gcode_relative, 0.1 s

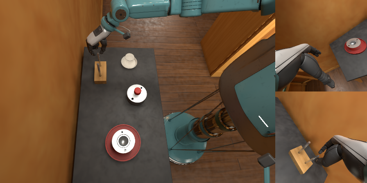R 591 -442 148, 4 0 -100, 99 14 4, 8, tips 15 30 125, 15 64 126, 6 43 74. L 430 181 299, 0 0 -100, -100 0 0, 96, tips 15 12 123, 21 -106 124, 4 -106 125. Base. Camera 605 31 742, -22 -36 -91, -95 28 12

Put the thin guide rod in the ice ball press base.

T1 G91 G1 X-0.2 Y0.0 Z-4.3 A0.0 B0.0 C0.0 S2.1
T1 M100 (thumb) 0.0 1.8 0.0
T1 M100 (index) 0.0 -1.8 0.0
